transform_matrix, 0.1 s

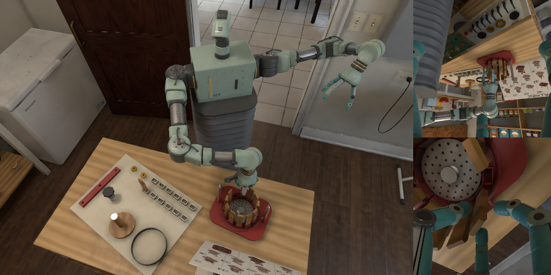R 506 3 130, 4 -4 -100, -93 37 -5, 37, tips 0 -24 147, 22 13 147, -26 14 147. L 257 467 362, 22 -54 -82, 65 71 -29, 142, tips 0 82 147, 71 -41 147, -71 -41 147. Base. Camera 1009 -220 1279, -58 7 -81, 18 98 -4
right matrix: -0.369 -0.929 0.042 0.506 -0.929 0.367 -0.043 0.003 0.024 -0.055 -0.998 0.130; gripper: 0.037; thumb: 0.000 -0.024 0.147; index: 0.022 0.013 0.147; middle: -0.026 0.014 0.147
left matrix: -0.731 0.646 0.219 0.257 0.464 0.706 -0.536 0.467 -0.500 -0.290 -0.816 0.362; gripper: 0.142; thumb: 0.000 0.082 0.147; index: 0.071 -0.041 0.147; middle: -0.071 -0.041 0.147
base: 0.000 0.000 0.000

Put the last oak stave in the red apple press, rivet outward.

right matrix: -0.377 -0.926 0.037 0.506 -0.926 0.375 -0.041 0.002 0.024 -0.050 -0.998 0.171; gripper: 0.020; thumb: 0.000 -0.021 0.145; index: 0.016 0.009 0.145; middle: -0.017 0.010 0.145
left matrix: -0.731 0.646 0.219 0.257 0.464 0.706 -0.535 0.467 -0.500 -0.290 -0.816 0.362
